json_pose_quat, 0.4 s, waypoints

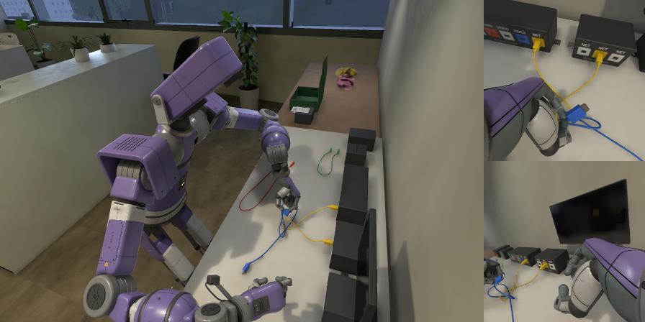R 460 -242 140, -10 79 -60, 94 28 21, 9, tips 17 30 107, 18 64 108, 6 44 74, -10 40 67. L 411 75 70, -19 -61 -77, -75 -41 52, 0, tips 16 -37 107, 19 -51 108, 6 -44 63, -10 -43 56. Base. Camera 574 -650 817, -33 75 -57, 93 36 -6
{"right": {"position": [0.460, -0.242, 0.140], "rotation": [0.293, -0.495, -0.745, -0.338], "gripper": 0.009, "thumb": [0.017, 0.030, 0.107], "index": [0.018, 0.064, 0.108], "middle": [0.006, 0.044, 0.074], "ring": [-0.010, 0.040, 0.067]}, "left": {"position": [0.411, 0.075, 0.070], "rotation": [0.336, 0.839, -0.424, 0.056], "gripper": 0.000, "thumb": [0.016, -0.037, 0.107], "index": [0.019, -0.051, 0.108], "middle": [0.006, -0.044, 0.063], "ring": [-0.010, -0.043, 0.056]}, "base": [0.000, 0.000, 0.000]}

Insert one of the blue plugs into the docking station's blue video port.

{"right": {"index": [0.017, 0.064, 0.108]}, "left": {"position": [0.467, 0.160, 0.060], "rotation": [0.468, 0.849, -0.243, 0.028], "thumb": [0.020, -0.056, 0.094], "index": [0.023, -0.033, 0.093]}}
